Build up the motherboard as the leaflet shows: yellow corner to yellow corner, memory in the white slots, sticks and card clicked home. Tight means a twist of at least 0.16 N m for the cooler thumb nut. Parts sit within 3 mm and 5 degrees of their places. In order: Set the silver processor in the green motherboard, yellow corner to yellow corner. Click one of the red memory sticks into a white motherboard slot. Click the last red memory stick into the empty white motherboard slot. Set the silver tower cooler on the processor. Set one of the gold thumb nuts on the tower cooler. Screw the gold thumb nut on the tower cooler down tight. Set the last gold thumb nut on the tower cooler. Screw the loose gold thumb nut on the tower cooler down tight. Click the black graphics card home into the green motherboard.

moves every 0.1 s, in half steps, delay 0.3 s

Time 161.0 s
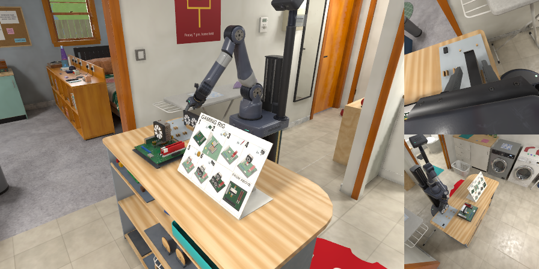C525 R476633639457570556579500561048e543522627

R502518501
hold
hold
hold
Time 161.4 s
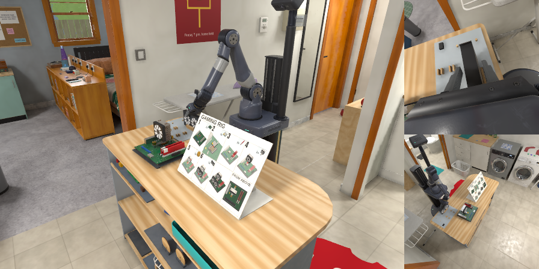C525 R475643638456570556579500561048e535526623

R500502500500500500460
R500502500500500500460
R500502500500500500460
R500500500500500500465
hold
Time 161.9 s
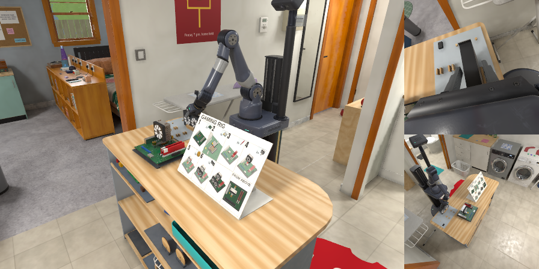C525 R476644638456570556579500561048e534526623

hold
hold
hold
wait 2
R502488501
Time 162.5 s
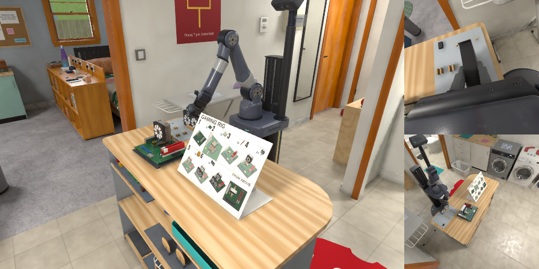C525 R475644638456570556579500561030e534526623

R500474500
R499456497497492503500
R498444495494484504500
R498446490491476505500
R497462486492470503500
R496474483493466501500
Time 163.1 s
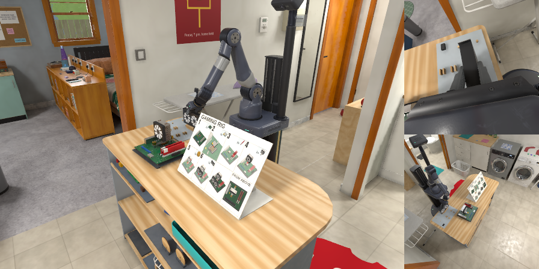C525 R475638638455570555577501563030e539523625

R498482484494464500500
R498484484496462500500
R498486484497464501500
R498488484497464501500
